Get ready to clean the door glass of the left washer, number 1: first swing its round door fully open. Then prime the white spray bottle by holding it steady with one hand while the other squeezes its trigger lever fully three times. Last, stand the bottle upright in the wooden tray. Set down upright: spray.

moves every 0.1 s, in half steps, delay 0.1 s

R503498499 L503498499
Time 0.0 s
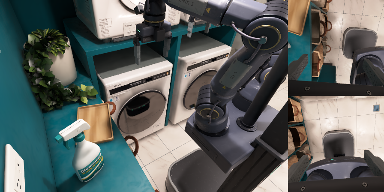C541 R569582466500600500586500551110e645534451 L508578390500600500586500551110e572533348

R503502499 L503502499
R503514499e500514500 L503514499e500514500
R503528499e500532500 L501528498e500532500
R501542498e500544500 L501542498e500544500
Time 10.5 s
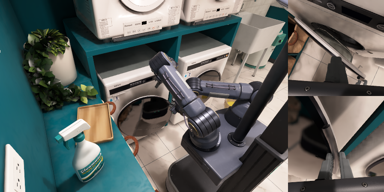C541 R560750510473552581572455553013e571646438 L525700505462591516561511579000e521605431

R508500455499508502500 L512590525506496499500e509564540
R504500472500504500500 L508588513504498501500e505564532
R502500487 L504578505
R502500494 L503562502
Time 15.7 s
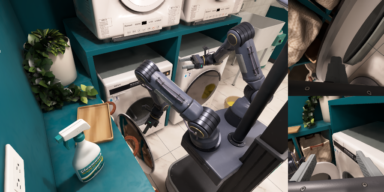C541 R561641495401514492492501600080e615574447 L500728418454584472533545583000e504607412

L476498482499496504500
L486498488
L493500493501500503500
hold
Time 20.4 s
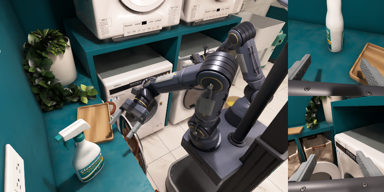C541 R561640495401514492492501600080e615574448 L474639353441543432427507568099e552565350

L481500471504496508500
L492500487
hold
hold
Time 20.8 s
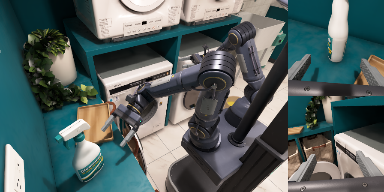C541 R561640495401514492492501600080e615574448 L469640346441542431424500565099e552565351

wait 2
L494502494
L486508486502498501500
L472514469502496501500
L461516454500494500496
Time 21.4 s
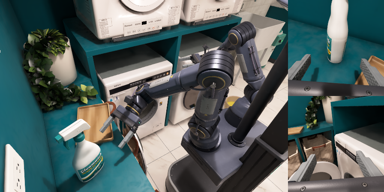C541 R561640495401514492492501600080e615574448 L467641345441542431424500565099e551565352

L455514446
L453510440500498500496
L458506443502500501496
L462504448
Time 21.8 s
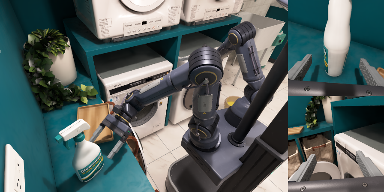C541 R561640495401514492492501600080e615574448 L456644333444542429422500562095e543566358

L470502458500502500496
L477502466
L487500477
L493498488500500500496
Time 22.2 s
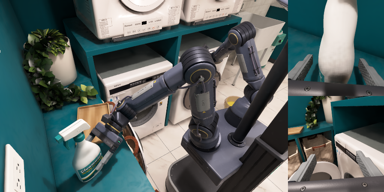C541 R561640495401514492492501600080e615574448 L450645325443542429422500563091e540566360

L499498494
L501500498500500500496
hold
L503498499500500500496
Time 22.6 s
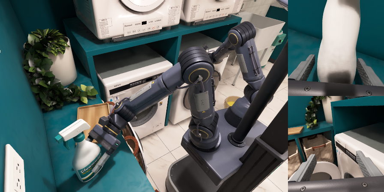C541 R561640495401514492492501600080e615574448 L449646323443542429422500563083e539567361

hold
L503498499501500503496
L503498499
L503498499500500500496
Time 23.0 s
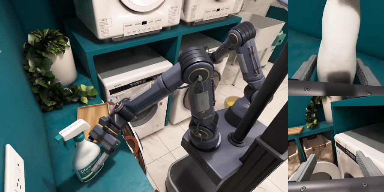C541 R561640495401514492492501600080e615574448 L449646323443542429422500563075e539567361

hold
L503498499500500500496
hold
L503498499500500500496
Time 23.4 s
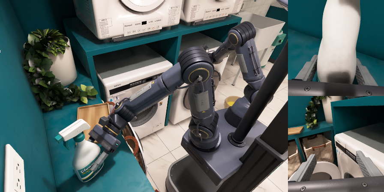C541 R561640495401514492492501600080e615574448 L449646323443542429422500563067e539567361

hold
L503498499500500500496
hold
L503498499500500500496
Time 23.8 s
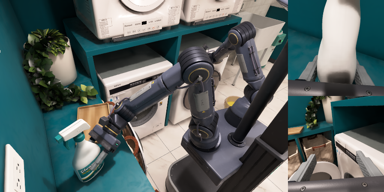C541 R561640495401514492492501600080e615574448 L449646323443542429422500563059e539567361

hold
L502498501500500500496
hold
L502498501500500500496
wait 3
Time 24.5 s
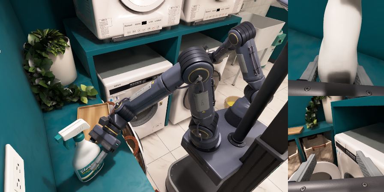C541 R561640495401514492492501600080e615574448 L449646323444542429422500562056e539567361

L503498499502500501505
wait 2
R496496495500498500500 L503486502
R489492488 L507472507
R477484480499494502500 L512448518499504502500
R468476472499492504500 L518430531499510502500
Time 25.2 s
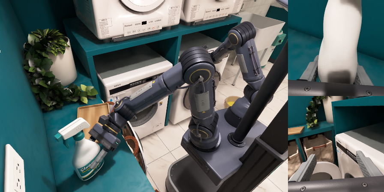C541 R559640494401514491491501600080e615574447 L449644324444543430422500562056e541566359

R458472465499488504500e495496475 L516432552499522502500
R452470461499488502500e493496471 L512450565499532502500
R446468459499488502500e493496471 L506470574499538502500
R444466458499488504500e495496475 L504486573499540502500
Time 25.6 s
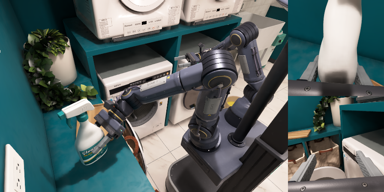C541 R550634487402512483483501599080e615573442 L452632334434543439432500573056e554565351

R448470458499486504500e494500477 L504496570499540502500
R448468458498486503500e493502478 L504496570500540500500e528502487
R448468458499488502500e492502480 L507496569500538500500
R448468458501488503500e491502482 L509496569502538501500
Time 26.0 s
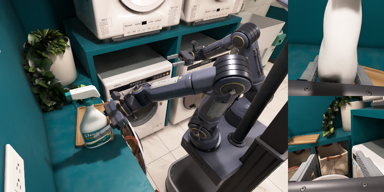C541 R538628478404510473473502596080e613572437 L452631350419542460456500590056e562565346

R448468458499488504500e489504483 L512496573502538501500
R448468458499488504500e487506487 L513496574500538500500
R448470458498488503500e486508488 L515496575499538502500
R450468459498488503500e485508490 L516496573501538503500
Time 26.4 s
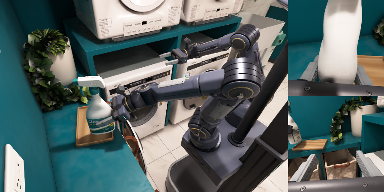C541 R526621469407508464464501593080e611573433 L454631365411543485484500599056e566566343

R450466459499486504500e484510492 L519496575502538501500
R448468458501486503500e481512492 L522496579500538500500
R448468458499488502500e480512494 L523496580500538500500
R450468459498488503500e480514494 L524496579502538501500
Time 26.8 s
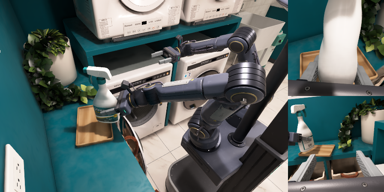C541 R514615461411506455455501589080e608575431 L457632382410543511512500599056e568568340

R450468459499488504500e476516496 L525496577502538501500
R449468461499488504500e475518498 L527496578501538503500
R450468459498488503500e474520499 L529496579501538503500
R450470459498488503500 L530498580500538500500
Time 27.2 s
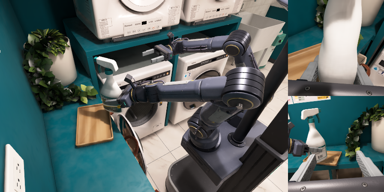C541 R502608452415503447447501585080e603578430 L462632399417542536540500592056e565569336

R448466458499488504500 L530496580500538500500
R452468461501488503500 L532496579502536501500
R457472464499488502500 L530496570502534501500
R465476469498490503500 L527496561500530500500
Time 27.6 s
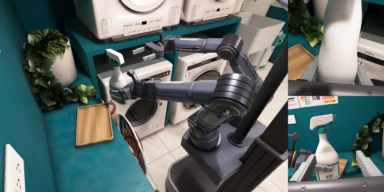C541 R491602443421502439439500579080e597584431 L468633417430542558564500577056e557572332

R476480479 L522494543500520500500
R487486487499498502500 L514494526502512501500
R497492493 L509494508
L506494502502502501500
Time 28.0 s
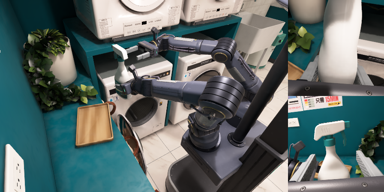C541 R484598438424500435435500576080e593588432 L472633427441543569576500565056e550574331

L504494498
hold
R503498499502498501500
hold
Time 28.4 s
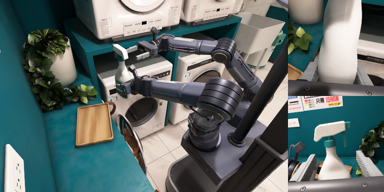C541 R484598438424500435435500576080e593588432 L472633427441542569576500565056e550574331

R501498496500500500500
R495498489
R484496480
R470496470
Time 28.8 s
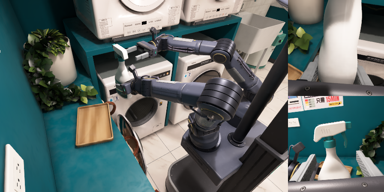C541 R482598437424500435435500576080e593588433 L472633427441542569576500565056e550574331

R462496463
R459500461
R461498462
R466498465
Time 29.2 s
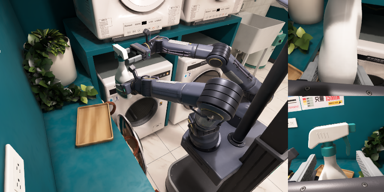C541 R473598429424500435435500576080e588593431 L472633427441542569576500565056e550574331

R476498472
R484498480
R495496489
R501498496
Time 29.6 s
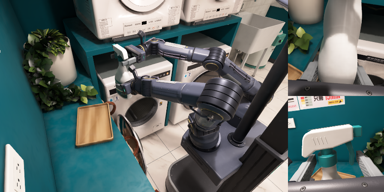C541 R468598424424500435435500576080e585598431 L472633427441542569576500565056e550574331

hold
R504498498500498500465
hold
hold
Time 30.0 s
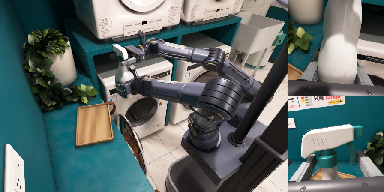C541 R468598423425500434434500575080e584599431 L472633427441542569576500565056e550574331

R506496499
hold
hold
hold
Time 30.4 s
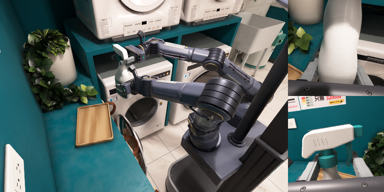C541 R468597423425500434434501575053e584599431 L472633427441542569576500565056e550574331

hold
R503498502503502502517
hold
hold
hold
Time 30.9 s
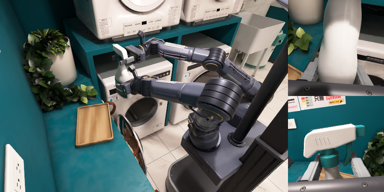C541 R468598423425500434434501575064e584598431 L472633427441542569576500565056e550574331

hold
R503498499
R503498499500500500476
hold
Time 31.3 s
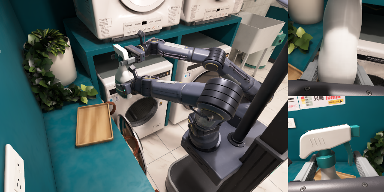C541 R468598424424500434434500576069e584599431 L472633427441542569576500565056e550574331

hold
hold
hold
hold
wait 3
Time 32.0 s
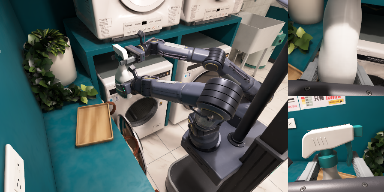C541 R468598423425500434434501575052e584599431 L471633427441542569576500565056e550574331

hold
R503496502502500504517
hold
hold
hold
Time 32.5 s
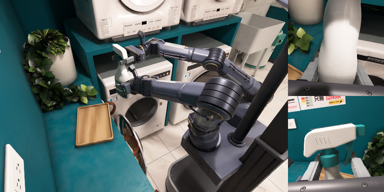C541 R468598423425500434434501575058e584599431 L471633427441542569576500565056e550574331

hold
hold
R504498498500500500476
hold
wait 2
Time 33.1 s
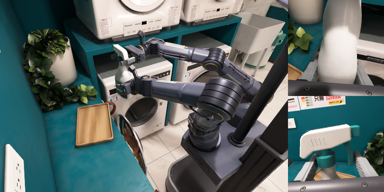C541 R468597423425500434434500575069e584599431 L472633427441542569576500565056e550574331

hold
R502498504
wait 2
R500498507503502502533
R498498511
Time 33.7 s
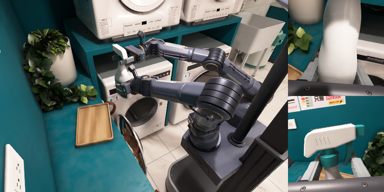C541 R468598423425500434434502575052e584599431 L472633427441542569576500565056e550574332

hold
hold
hold
R504496501 L502494497
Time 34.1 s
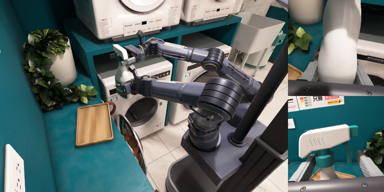C541 R467598425424500434434501576085e584600432 L472633427441542569576500565056e550574331

R511496505 L496494492
R522498514 L485494483
R537498527e514478497 L469494467
R549498538e520472499 L455492453
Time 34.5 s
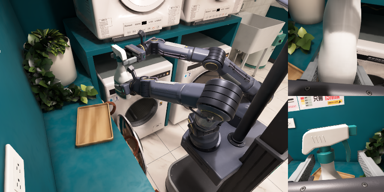C541 R469597426424500435435500576085e585598432 L470633425441542569576500565056e550574330

R562496548e527464506 L444490436502502501500e494508491
R569496556e530462513 L439490426501506503500e494504494
R567498554 L439488418501508503500e490506493
R558500546 L445488417500508500500e488506497
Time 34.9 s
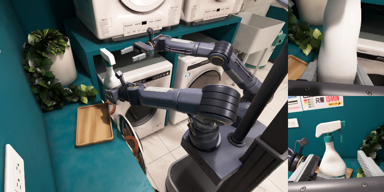C541 R483597438424500435435500576085e593588433 L456632411444542571578500562056e548577328

R541498532 L450488413500510500500e483500508
R526498519 L454488414501512503500e477504506
R513498509 L457496421501512503500e468520491
L465510431500510500500e463528483
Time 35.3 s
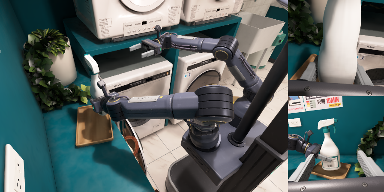C541 R490597444424500435435500576085e595586434 L446631395449542575583500556056e545577328

L476526453500506500500e464524486
L489532476e472522484
L500528493502502501500e481520485
L504516498e489514491
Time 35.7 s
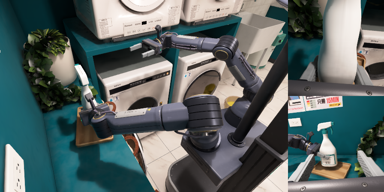C541 R490597444424500435435500576085e595586435 L440637384453542578586501551056e539582325

R504498498 L506504499e494508494
hold
L504494498
hold
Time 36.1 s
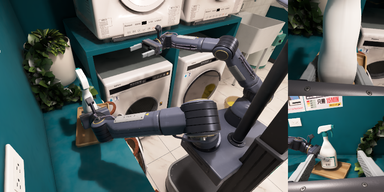C541 R490597444424500435435500576085e595586435 L440640384454542578586500551056e538584323

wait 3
R506498499 L504492501
hold
hold
R504498501
hold
L504496498
